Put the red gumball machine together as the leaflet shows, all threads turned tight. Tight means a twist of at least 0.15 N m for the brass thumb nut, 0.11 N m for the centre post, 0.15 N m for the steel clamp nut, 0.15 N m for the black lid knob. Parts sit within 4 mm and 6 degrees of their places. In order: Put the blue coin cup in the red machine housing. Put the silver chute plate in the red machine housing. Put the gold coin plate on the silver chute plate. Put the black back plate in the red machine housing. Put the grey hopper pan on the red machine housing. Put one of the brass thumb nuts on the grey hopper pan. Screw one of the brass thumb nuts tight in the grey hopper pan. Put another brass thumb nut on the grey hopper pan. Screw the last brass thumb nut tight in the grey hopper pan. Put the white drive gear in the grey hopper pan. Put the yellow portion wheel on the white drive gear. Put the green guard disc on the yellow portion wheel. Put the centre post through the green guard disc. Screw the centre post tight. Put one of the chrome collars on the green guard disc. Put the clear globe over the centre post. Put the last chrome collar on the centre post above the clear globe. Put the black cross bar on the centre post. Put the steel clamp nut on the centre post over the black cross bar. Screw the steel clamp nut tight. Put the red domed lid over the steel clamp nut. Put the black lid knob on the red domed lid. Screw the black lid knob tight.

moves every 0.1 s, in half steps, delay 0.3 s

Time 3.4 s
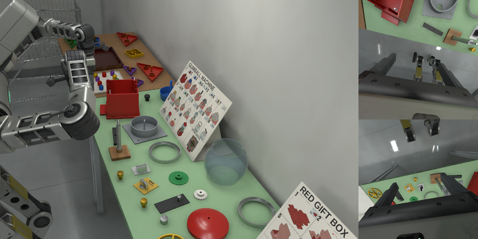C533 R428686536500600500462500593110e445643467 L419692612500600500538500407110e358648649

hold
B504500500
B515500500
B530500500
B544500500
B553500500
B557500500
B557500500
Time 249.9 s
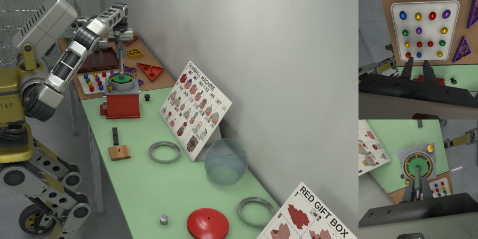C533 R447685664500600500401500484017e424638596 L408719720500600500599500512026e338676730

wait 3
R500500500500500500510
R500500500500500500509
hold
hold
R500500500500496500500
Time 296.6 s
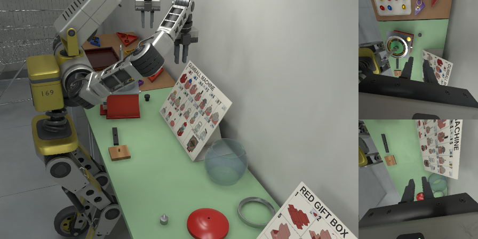C533 R513653588499600500593500537019e486625527 L476653681500600500599500512026e413623705

B499500500
B493500500
B487500500
B486500500
hold
hold
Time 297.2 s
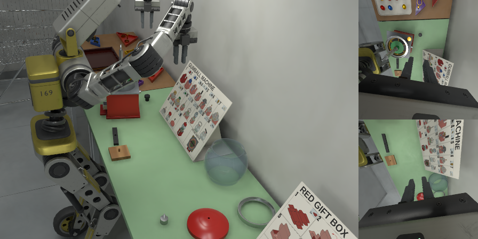C533 R511653588499600500593501537019e483625526 L474653680499600500599501512026e410623704

hold
hold
hold
hold
hold
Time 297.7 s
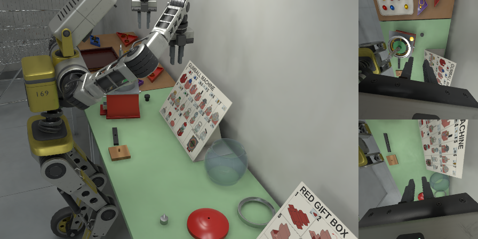C533 R509653587499600500593500537019e482625526 L472653680500600500599500512026e409623704

R511514492500510498540e494498489 L493512516
R522528479502522498540e492500479 L487528535
R537544468503534495540e494510469 L478542555
R549556460503542493515 L475554568
R554564455505548493500 L470562577
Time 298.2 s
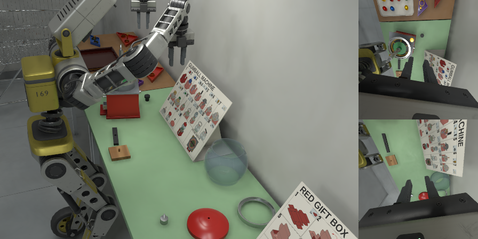C533 R511656585500600500595499530060e481624523 L470656683500600500599500512026e406625706

R558570452505552495500 L467564582
R559572450507554495500 L467564582
R559570450507554493500 L467566582e451544528
R557570450507554493500 L467564582
R557570450509554494500 L467564582
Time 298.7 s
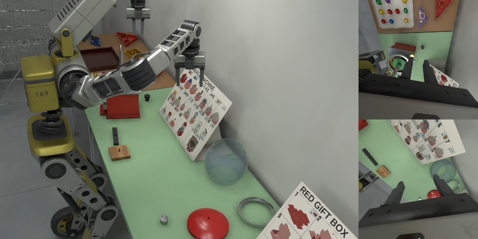C533 R526674572507600503598494484075e481633513 L462673704500600500599500512026e394638717

R559570450509554494500 L469564582500500500500
R559570450509552494500 L470560577
R559570450511552494500 L473552569
R559568450513552495500 L476542556
R556564452511548496500 L484532542
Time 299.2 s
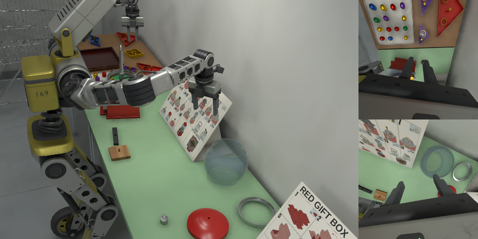C533 R543693558515599506577492437075e482643506 L453690726500600500599500512026e383650722

R549560458511544496500 L490524531
R540550468509536496500 L495512515
R532542475507526496500
R520532488504514497500
R510524498
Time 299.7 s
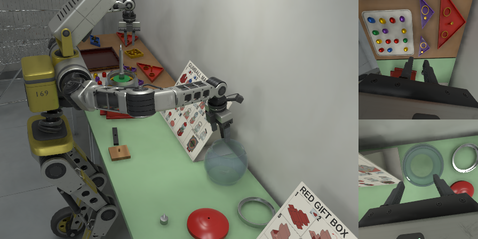C533 R557711546521597509543499410075e484651504 L449698737500600500599500512026e379655723

R503514504500500500500
hold
R500500500
hold
hold
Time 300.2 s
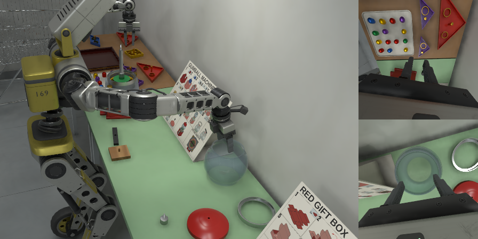C533 R560716545522597509537500407075e485653505 L449698737500600500599500512026e379655723

R502514502
R505530505
R507538505e509522506 L500500500
R509536504e512526508
R507530503e507516507
R505520503e507510507
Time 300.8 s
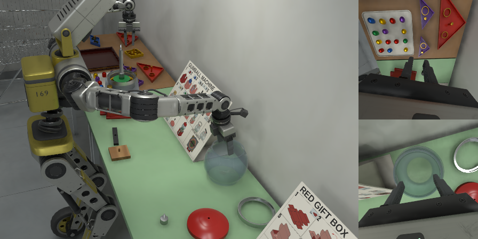C533 R561722546522597509537500407075e486655506 L449698737500600500599500512026e379655723

R502510502
hold
hold
R500500500500500500535
R500502500
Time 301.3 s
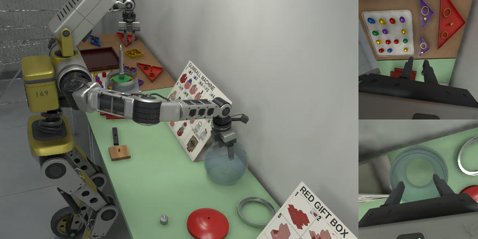C533 R562726546522597509537500407075e488658507 L449698737500600500599500512026e379655723

hold
R500500500
R500498500
hold
R500496500
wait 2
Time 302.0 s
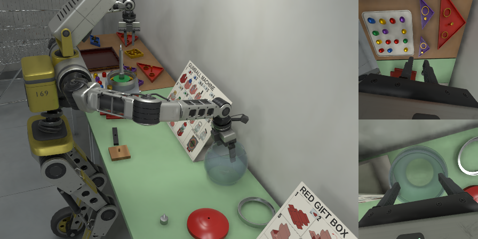C533 R562726546522597509537500407099e488658507 L449698737500600500599500512026e379655723

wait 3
R500476500
R498452500
R496426503
R495408505500498500500
R493394507
R493390507498498500500
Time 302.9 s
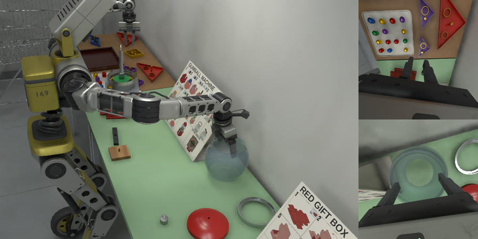C533 R562717546522597509537500407099e487655507 L449698737500600500599500512026e379655723

R492390510500496500500
R489390514500496500500e493456516
R482392520500494500500e494452520
R473396528498490500500
R459410541498486500500
